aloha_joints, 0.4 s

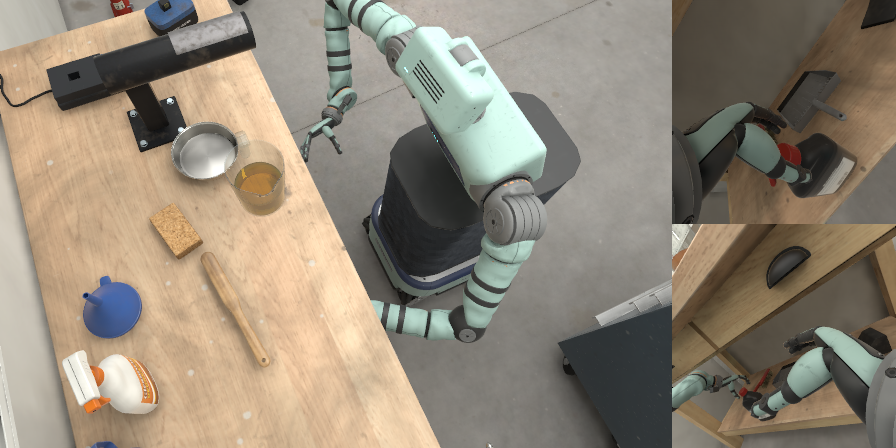R joints 30 87 -77 123 -90 -60 -107, 379 -221 655, 20 97 -14, 98 -20 0, 81, tips 13 -10 103, 18 88 104, 4 89 105. L joints 39 35 -32 89 34 -63 51, 583 197 477, -2 2 -100, -99 16 2, 66, tips 13 0 105, 18 -78 105, 3 -79 105. Torso joints 70. Camera 664 433 1875, -18 -33 -93, -91 41 3
[0.675, 0.610, -0.556, 1.551, 0.588, -1.102, 0.893, 0.82, 0.013, 0.000, 0.105, 0.018, -0.078, 0.105, 0.003, -0.079, 0.105, 0.515, 1.520, -1.345, 2.147, -1.570, -1.042, -1.866, 1.00, 0.013, -0.010, 0.103, 0.018, 0.088, 0.104, 0.004, 0.089, 0.105, 0.070]

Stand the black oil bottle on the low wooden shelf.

[0.472, 0.596, -0.550, 1.840, 0.473, -1.249, 1.019, 0.83, 0.013, 0.001, 0.105, 0.018, -0.079, 0.105, 0.003, -0.079, 0.105, 0.515, 1.521, -1.345, 2.147, -1.570, -1.042, -1.866, 1.00, 0.013, -0.010, 0.103, 0.018, 0.089, 0.104, 0.004, 0.088, 0.105, 0.070]
